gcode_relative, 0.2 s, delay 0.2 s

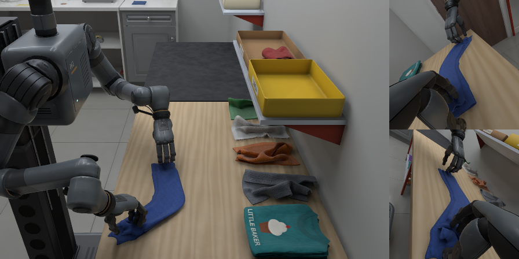R 291 -332 33, 3 3 -100, 66 75 4, 42, tips 17 18 124, 26 76 125, 6 76 125, -15 76 121. L 374 -4 36, 1 -2 -100, -24 97 -3, 41, tips 17 -18 124, 26 -76 125, 6 -76 125, -15 -76 121. Base. Camera 477 -1061 782, 1 86 -51, 100 -1 0

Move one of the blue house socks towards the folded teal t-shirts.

T1 G91 G1 X0.1 Y-0.3 Z3.5
T2 G91 G1 X-0.1 Y7.4 Z10.8 A0.3 B0.3 C1.1 S41.2
